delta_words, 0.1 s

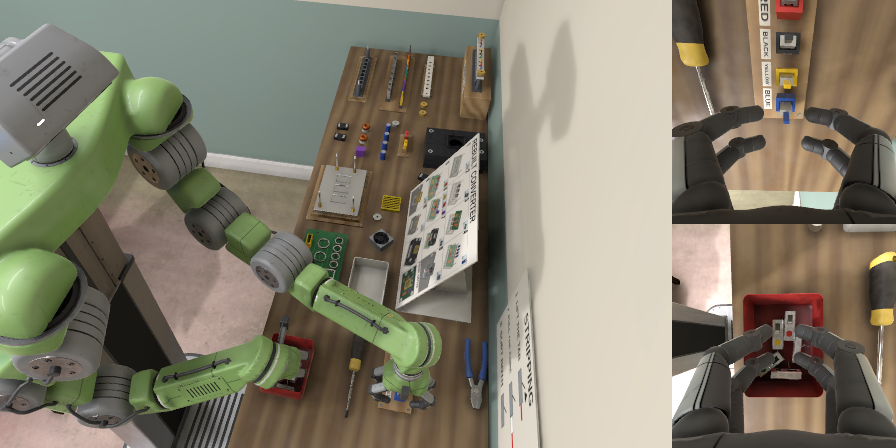R -110 1089 485, 8 91 42, 98 0 -19, 23, tips 19 -19 146, 18 20 146, -18 19 147, -18 -20 146. L 143 1096 407, 0 100 0, 98 0 -18, 41, tips 18 28 131, 18 -28 131, -18 -28 131, -18 28 131. Base. Camera 1990, 0 78 63, 100 0 0

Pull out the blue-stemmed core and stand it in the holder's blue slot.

R up 10t500500500i500500500m500500500r500501500 L right 0 open 1t500500499i500499500m500500500r500500500 B500500500
